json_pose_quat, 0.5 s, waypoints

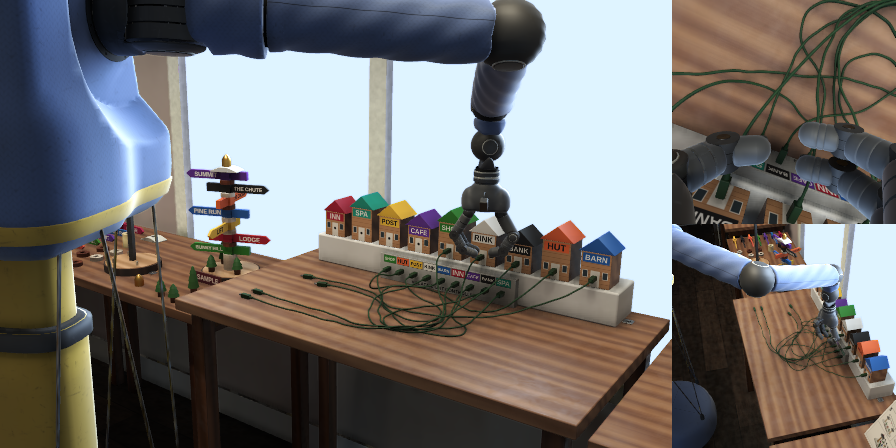R 655 -720 148, 0 -1 -100, 4 100 -1, 21, tips 0 -22 159, 15 21 160, -15 21 160. Base. Camera -1039 -842 649, 93 27 -25, 27 -96 0
{"arm": {"position": [0.655, -0.720, 0.148], "rotation": [0.001, -0.019, -1.000, 0.004], "gripper": 0.021, "thumb": [0.000, -0.022, 0.159], "index": [0.015, 0.021, 0.160], "middle": [-0.015, 0.021, 0.160]}, "base": [0.000, 0.000, 0.000]}

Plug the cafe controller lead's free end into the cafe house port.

{"arm": {"position": [0.675, -0.576, 0.144], "rotation": [-0.004, 0.266, -0.964, 0.000]}, "base": [0.000, 0.000, -0.001]}
